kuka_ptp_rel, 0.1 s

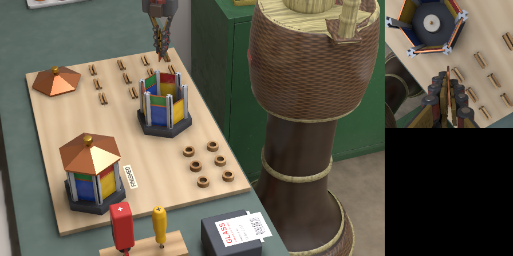R joints -15 6 37 105 -1 32 -54, 486 115 1103, 1 -1 -100, 94 -35 1, 2. Torso joints 415. Base. Camera 564 1667 2111, -8 -76 -65, -99 11 0

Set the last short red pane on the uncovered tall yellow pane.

PTP_REL {A1 -2.50, A2 -0.12, A3 -0.36, A4 -0.26, A5 0.74, A6 0.70, A7 5.27}
GRIP(0.0)
